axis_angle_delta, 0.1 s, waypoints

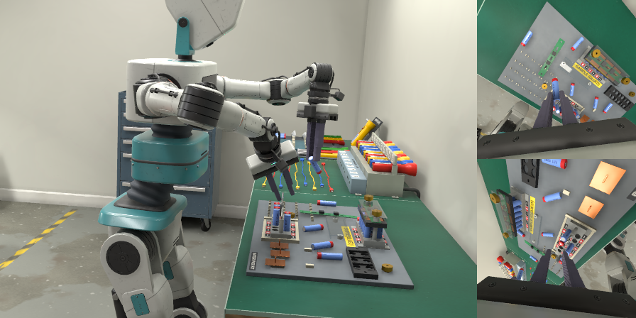R 386 -63 145, 23 61 -76, -88 -21 -43, 29. L 455 137 216, -1 -10 -99, 77 -64 6, 17. Base. Camera 495 -1704 554, -14 97 -19, 99 16 5

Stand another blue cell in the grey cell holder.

right position: 1.2 -1.7 0.4; rotation: -0.65 -0.63 0.42 9.4
left position: -1.8 -4.9 0.8; rotation: -0.75 0.65 0.12 9.3; gripper: 0.0
base: 0.0 0.0 0.0
